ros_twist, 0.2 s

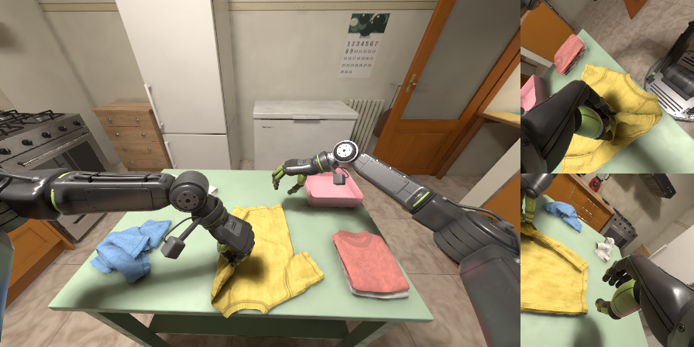R 569 -68 918, 8 33 -94, 18 92 34, 34, tips 15 22 124, 21 71 125, 4 71 125, -12 72 122, -28 74 109. L 337 74 876, 2 16 -99, 14 98 16, 0, tips 15 -38 123, 22 -49 125, 4 -45 124, -13 -47 122, -27 -49 110. Base. Camera 111 2 1310, 81 2 -58, 2 -100 0

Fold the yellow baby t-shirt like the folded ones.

right_twist: {linear: {x: 0.000, y: -0.002, z: 0.000}, angular: {x: 0.00, y: 0.00, z: 0.00}}
right_gripper: {position: 0.034}
right_thumb: {thumb_x: 0.000, thumb_y: 0.000, thumb_z: 0.000}
right_index: {index_x: 0.000, index_y: 0.000, index_z: 0.000}
right_middle: {middle_x: 0.000, middle_y: 0.000, middle_z: 0.000}
right_ring: {ring_x: 0.000, ring_y: 0.000, ring_z: 0.000}
right_little: {little_x: 0.000, little_y: 0.000, little_z: 0.000}
left_twist: {linear: {x: 0.008, y: -0.087, z: -0.050}, angular: {x: 0.27, y: -0.06, z: -0.26}}
left_gripper: {position: 0.000}
left_thumb: {thumb_x: 0.000, thumb_y: 0.000, thumb_z: 0.000}
left_index: {index_x: 0.000, index_y: 0.000, index_z: 0.000}
left_middle: {middle_x: 0.000, middle_y: 0.000, middle_z: 0.000}
left_ring: {ring_x: 0.000, ring_y: 0.000, ring_z: 0.000}
left_little: {little_x: 0.000, little_y: 0.000, little_z: 0.000}
cmd_vel: {linear: {x: 0.000, y: 0.000}, angular: {z: 0.00}}
